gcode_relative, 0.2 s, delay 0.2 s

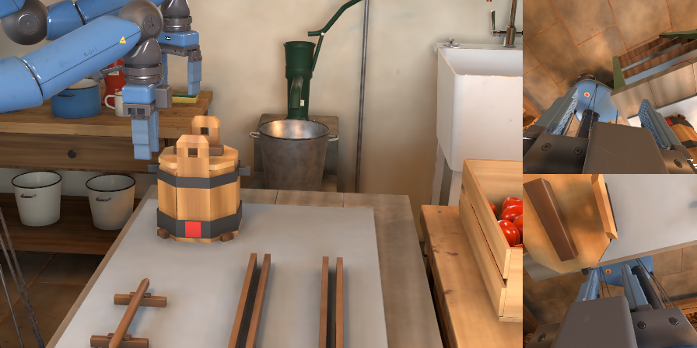R 345 -169 177, 1 0 -100, -62 -79 0, 36. L 545 158 202, 0 0 -100, 34 -94 0, 94. Base. Camera -122 -1425 603, 46 82 -34, 88 -48 1

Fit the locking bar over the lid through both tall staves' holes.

T1 G91 G1 X-10.7 Y-55.1 Z-8.1 A0.0 B0.3 C-9.0 S36.2
